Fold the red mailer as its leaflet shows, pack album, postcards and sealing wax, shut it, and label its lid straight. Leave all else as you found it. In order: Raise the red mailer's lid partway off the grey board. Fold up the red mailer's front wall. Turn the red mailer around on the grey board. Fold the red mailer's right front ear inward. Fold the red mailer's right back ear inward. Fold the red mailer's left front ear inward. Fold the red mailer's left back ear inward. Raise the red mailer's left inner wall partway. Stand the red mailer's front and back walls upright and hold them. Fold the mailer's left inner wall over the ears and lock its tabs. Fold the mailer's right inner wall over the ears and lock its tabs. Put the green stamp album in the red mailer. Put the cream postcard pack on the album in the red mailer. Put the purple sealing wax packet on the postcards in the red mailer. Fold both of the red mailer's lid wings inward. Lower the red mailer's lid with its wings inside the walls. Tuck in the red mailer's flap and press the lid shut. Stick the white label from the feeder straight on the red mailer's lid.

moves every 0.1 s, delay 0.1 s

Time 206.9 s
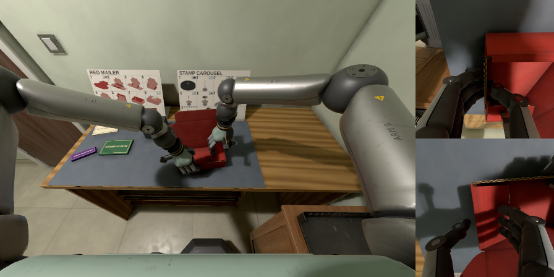C549 R512636353498600499401498487049t500465645i523533646m500533647r477534646e575539316 L482642331534594505495496600000t500510644i523493646m500495647r477496646e397533307 E500548

Rr500499500
Rm500501500
R502500499
R501501499t500502500i500500501m500498500r500498500
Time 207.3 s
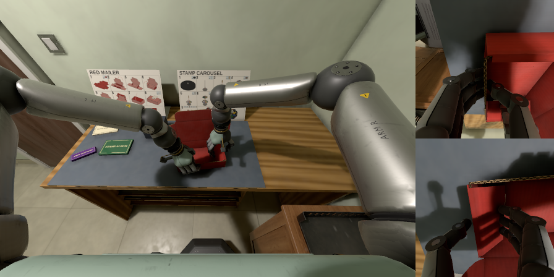C549 R512639353503600501401503487051t500465645i523534646m500535647r477534646e568538317 L482642331534594505495496600000t500510644i523493646m500495647r477496646e397533307 E500548

R502504500500499501500t500505500i500500501m500495500r500500501
R504506501499499502500i500500501m500499500r500500501 Li500507498r500505498
R505507501499499502500t500505500i500500499r500501500
R505507501500500502500t500505500m500501500
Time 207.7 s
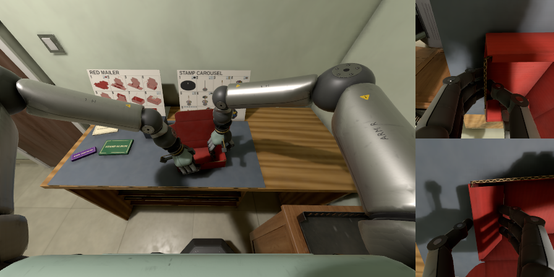C549 R512640353501600500401501486046t500469645i523534647m500533647r477534647e569539317 L482642331534594505495496600000t500510644i523493646m500495647r477496646e397533307 E500548

R505506501500500503500t500505500
R504504500500500505500t500505500
R504503500499500506500t500505500
R504503500499500506500t500505500i500500501
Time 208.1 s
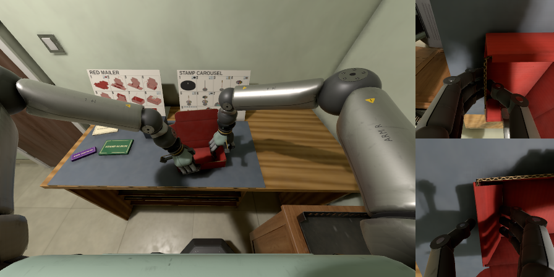C549 R514643354495600499401495486043t500474645i523535646m500534647r477535647e574541317 L482642331534594505495496600000t500510644i523493646m500495647r477496646e397533307 E500548

R504503500500500505500t500505500
R503502499500500504500t500505500
R503502499499500504500t500505500
R503501499499500504500t500505500
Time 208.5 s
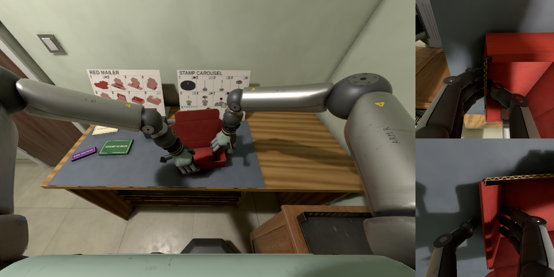C549 R515644354488599498402487486038t500480645i523536647m500535647r477535647e580543316 L482642331534594505495496600000t500510644i523493646m500495647r477496646e396533307 E500548

R503501499t500505500
R502501499500500501500t500505500m500499500
Rt500505500
Rt500505500
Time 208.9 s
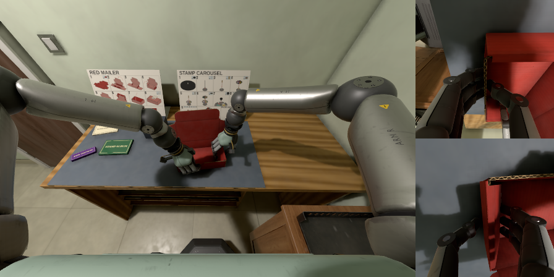C549 R516644354484599497402484486032t500485645i523536647m500535647r477535647e583544315 L482642331534594505495496600000t500510644i523493646m500495647r477496646e396533307 E500548

Rt500505500
Rt500505500
R501499499t500505500
Rt500504498i500496499m500497499r500497499
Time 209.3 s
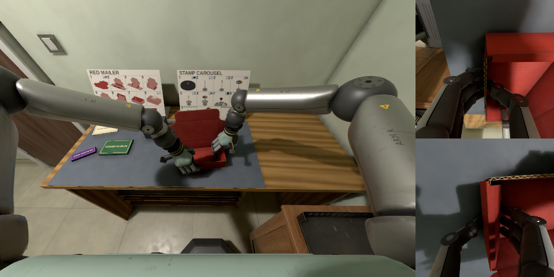C549 R516644354484599497402484486028t500490645i523536647m500535647r477535647e583544315 L482642331534594505495496600000t500510644i523493646m500495647r477496646e396533307 E500548

Rt500514492i500490498m500490498r500491498
Rt500522486i500484497m500485497r500485497
Rt500523485i500485497m500485497r500485497
Rt500523486i500486497m500486497r500486497
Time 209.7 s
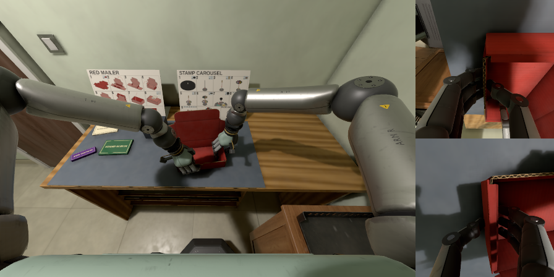C549 R516644354484599497402484486019t500494643i523531646m500530646r477530645e583544315 L481642330534594505495496600000t500510644i523493646m500495647r477495646e396533307 E500548

Rr500487498
hold
Rr500488498
R500499499
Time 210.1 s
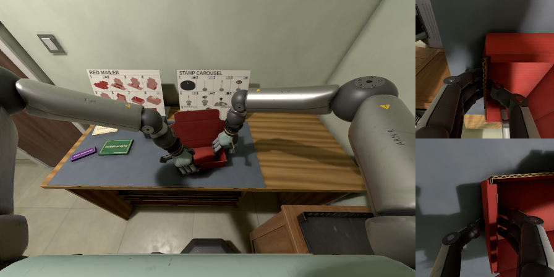C549 R516644354484599498402484486018t500494643i523530646m500529646r477529646e583544315 L481642330534594505495496600000t500510644i523493646m500495647r477495646e396533307 E500548

R500499499500500503500
R500499499499500506500
R500499499499500507500
R500499499499500507500
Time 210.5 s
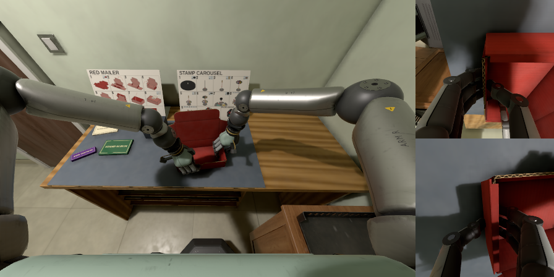C549 R516644354478598497403478486015t500495642i523528646m500528646r477528646e586545314 L481642330534594505495496600000t500510644i523493646m500495647r477495646e396533307 E500548

R499499498499500507500i500489497m500488497r500488497
R499498498499500506500t500521488i500489497
hold
hold
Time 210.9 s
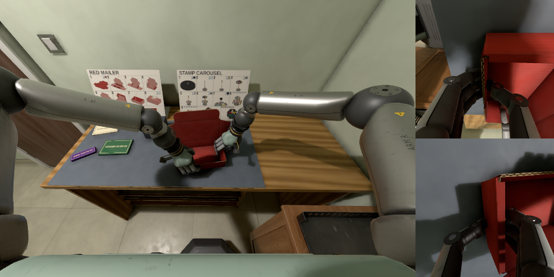C549 R517644354470595496406470487010t500498641i523525646m500526645r477526645e592548312 L481642330534594505496496600000t500510644i523493646m500495647r477495646e396533307 E500548

hold
Lt500485493i500508497
Rt500517490m500491498
R498499498500499498500t500515492i500493498m500492498r500492499
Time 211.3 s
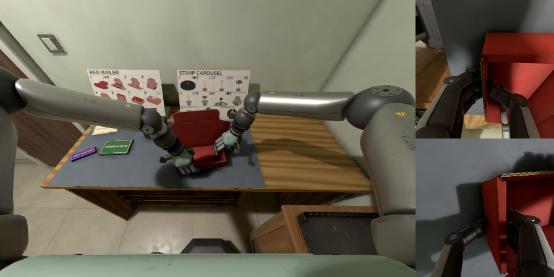C549 R517644354470595496406470487008t500499641i523524645m500524645r477525645e592548311 L481642330534594505496496600000t500509644i523493646m500495647r477495646e396533307 E500548

R498500498501499493500t500514493i500494499m500493499r500493499
R498500499501500491500t500513493i500495499m500494499r500495499
R499500499501500490500t500513493m500495499
R499500499501500488500t500514493i500494499m500493499r500494499
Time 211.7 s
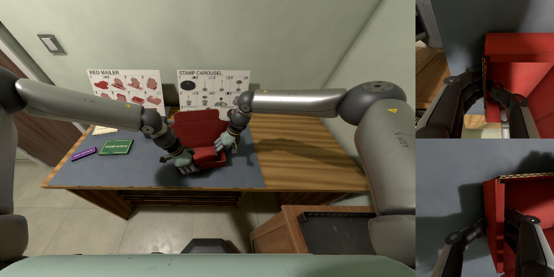C549 R517645354479598497403479486008t500498642i523524645m500524645r477524645e588546313 L481642330534594505495496600000t500510644i523493646m500495647r477495646e396533307 E500548

R498499499502500486500
R498499499502500486500t500514493m500494499e464489508
R498499499502500485500m500494499
R498499498503500485500t500515492
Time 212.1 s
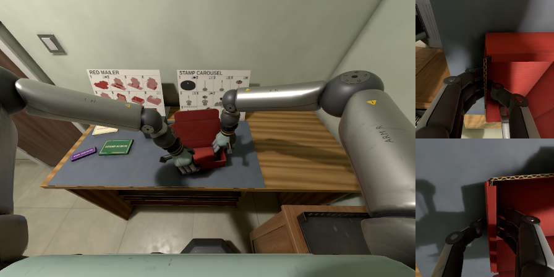C549 R517644354499600499401498486008t500498643i523524645m500524645r477523645e576542317 L481641331534594505495496600000t500510644i523493646m500495647r477496646e396533307 E500548

R498499499503500485500t500516492i500494499e458493504
R499499499502500485500e452491502
R499498499502500485500
R499498499502500489500
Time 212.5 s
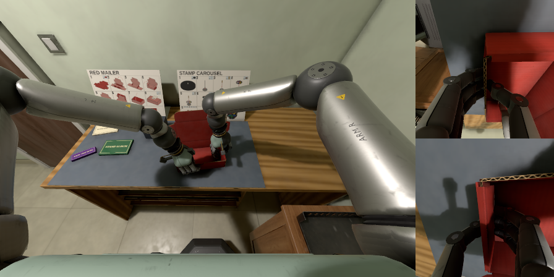C549 R516644354518598502403518486008t500497644i523523645m500523645r477523645e559538318 L481642331534594505495496600000t500510644i523493646m500495647r477496646e396533307 E500548

hold
Rt500517491i500495499m500495499
hold
hold
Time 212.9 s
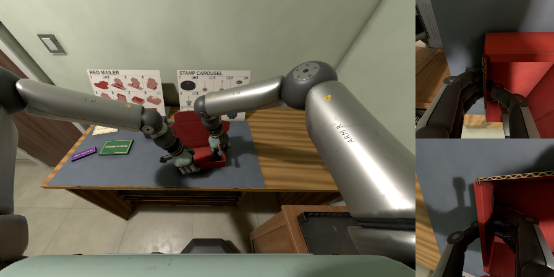C549 R516644354527596503405527487005t500499644i523522645m500522645r477522645e551538318 L481642330534594505495496600000t500510644i523493646m500495647r477496646e396533307 E500548

R497499499500500501500t500512493i500496499
R494499498500500502500t500504498i500498500m500498500r500499500
R492499497t500499500i500501500m500501500r500501500
R492498497499499503500
R493497497499499504500t500502499i500502500m500502500r500502500
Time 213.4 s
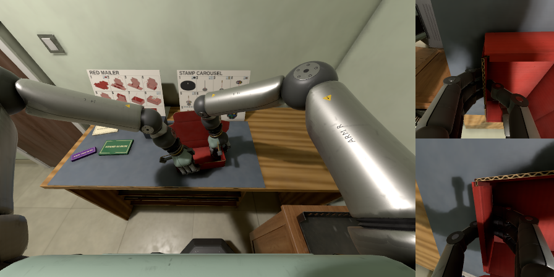C549 R515644354526597504404526487008t500496646i523522645m500522645r477522645e551538318 L481642330534594505495496600000t500510644i523493646m500495647r477496646e396533307 E500548

R496496498500500504500t500504498i500502500m500502500r500502500 Lt500485493i500509496
R497496498500500504500t500503497i500504500m500504500r500504500
R497496498499500503500t500498497i500508501m500508501r500508501
R498496498499500503500t500490496i500511501m500511501r500512501 L502501500500500500500
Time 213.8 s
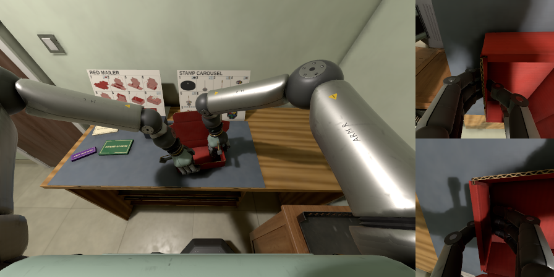C549 R514643354521598503403521487016t500490647i523524645m500524645r477524645e554537318 L481642330534594505495497600000t500510644i523493646m500495647r477495646e396533307 E500548

R499495498499500504500t500481496i500513501m500513501r500514501
R500496499t500475496i500512501m500512501r500513501
Rt500481498i500508500m500508500r500508500
Rt500491501i500503500m500503500r500503500
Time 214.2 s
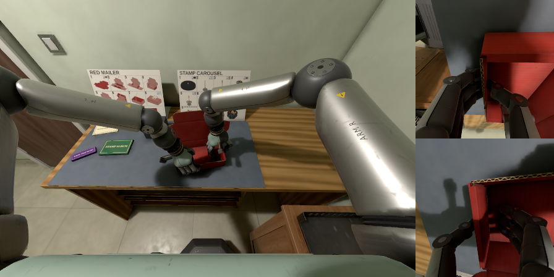C549 R513642353517598502402517486039t500479644i523536647m500536646r477537646e557537318 L481642330534594505495496600000t500510644i523493646m500495647r477495646e397533307 E500548

Rt500499502i500499500r500499500
Rm500498500
Rt500502501i500497500m500497500r500497500
R502500499i500497500m500497500r500497500
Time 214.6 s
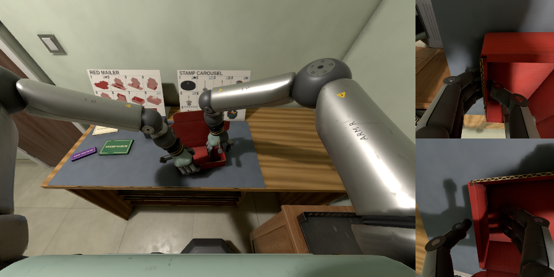C549 R513641354517599502402517486056t500466645i523540647m500540647r477541646e557537318 L481642330534594505495496600000t500510644i523493646m500495647r477495646e397533307 E500548

R503500499i500497500m500497500r500497500
Ri500497500m500497500r500497500
Ri500497500m500497500r500497500
Ri500497500m500497500r500497500
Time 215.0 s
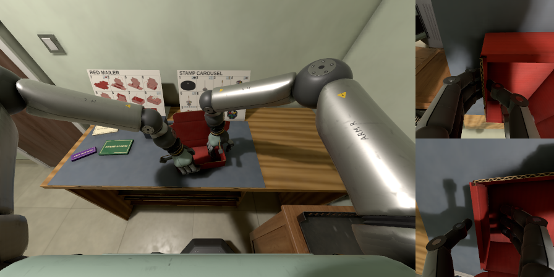C549 R514642354517599502402517486051t500467645i523536647m500536647r477537646e558537318 L481642330534594505495496600000t500510644i523493646m500495647r477495646e397533307 E500548

Ri500497500m500497500r500497500
R502496497i500497500m500496500r500497500
R504486490i500496500m500496500r500496500
R505475487r500496500e508477494 L502501499
R506466489e505467491
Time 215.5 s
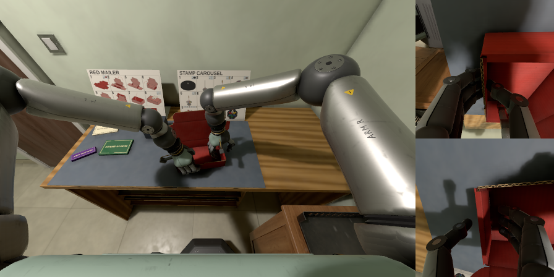C549 R514638351517599502402517486047t500467645i523532647m500532647r477533646e559535318 L481642330534594505495496600000t500510644i523493646m500495647r477495646e397533307 E500548

R505468493500500500500e504472491
R503483496
hold
hold
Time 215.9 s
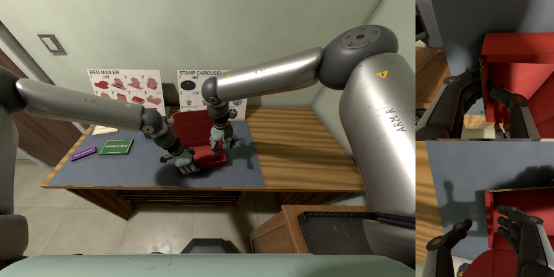C549 R516627349517599502402517486046t500467645i523531647m500531647r477531646e562523315 L482641331534594505495496600000t500510644i523493646m500495647r477495646e397533307 E500548

hold
hold
Rt500493500i500495500m500495500r500495500
Rt500478500i500491501m500492501r500492502
